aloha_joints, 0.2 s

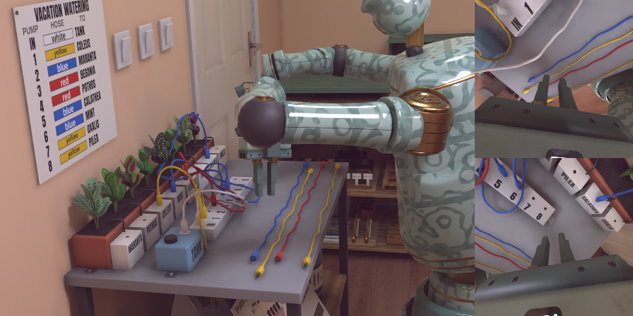R joints 108 46 -86 113 112 -108 -132, 554 -195 135, 32 -2 -95, 76 -60 26, 19. L joints 114 32 -95 117 137 -122 -105, 451 147 111, 0 22 -98, -77 -62 -13, 19. Torso joints 194. Base. Camera 106 1557 632, 26 -92 -29, -96 -26 -6
[1.993, 0.567, -1.665, 2.037, 2.397, -2.130, -1.827, 0.18, 1.889, 0.800, -1.496, 1.978, 1.947, -1.885, -2.297, 0.18, 0.194, 0.000, 0.000, 0.000]

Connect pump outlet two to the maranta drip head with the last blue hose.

[2.027, 0.552, -1.730, 2.012, 2.496, -2.259, -1.953, 0.18, 1.954, 0.820, -1.579, 1.986, 2.120, -2.062, -2.379, 0.18, 0.194, 0.000, 0.000, 0.000]
